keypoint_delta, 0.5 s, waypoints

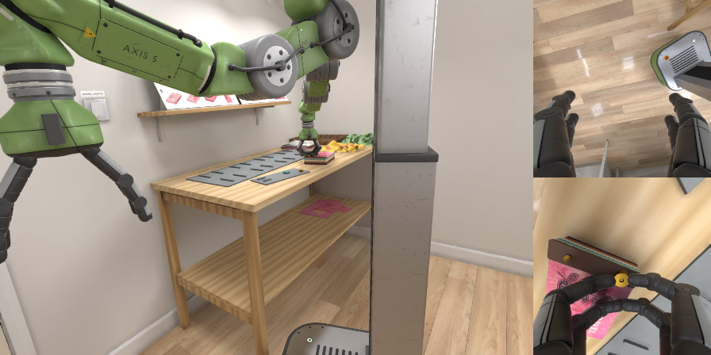R 197 285 1465, 0 99 10, -100 0 6, 14, tips 17 -15 130, 18 15 130, -18 6 129, -18 -5 129. L -243 129 327, 0 100 0, 80 0 61, 126, tips 18 74 147, 18 -74 147, -18 -74 147, -18 74 147. Base. Camera 324, -2 25 97, 100 7 0

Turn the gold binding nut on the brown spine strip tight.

R504501496496500467548500501t501513493i500480488m500483488r500517489 L500500500500500500500500500 B500500500
